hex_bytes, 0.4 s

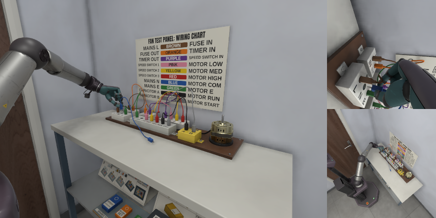R -245 211 897, 60 68 -43, 61 -4 79, 1, tips 15 35 125, 16 58 126, 7 45 63, -10 43 56, -22 42 51. Base. Camera 302, 0 25 97, 100 0 0

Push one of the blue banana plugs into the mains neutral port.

7FB7FE839800800800FFE800800800800800800800800800800800800800800800800800800
